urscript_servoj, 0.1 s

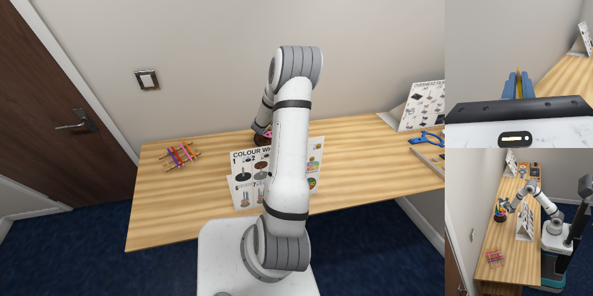R joints 8 42 117 -140 67 -14, 681 -218 248, 71 -69 -11, -70 -72 0, 10. Torso joints 559. Base. Camera -1 145 784, 62 -4 -78, -7 -100 0
servoj([0.1359, 0.7298, 2.0360, -2.4451, 1.1684, -0.2431])
rq_move(232)
set_torso([0.559])
set_base([0.000, 0.000, 0.0000])

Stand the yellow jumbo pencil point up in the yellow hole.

servoj([0.1355, 0.7393, 2.0349, -2.4462, 1.1739, -0.2383])
rq_move(255)
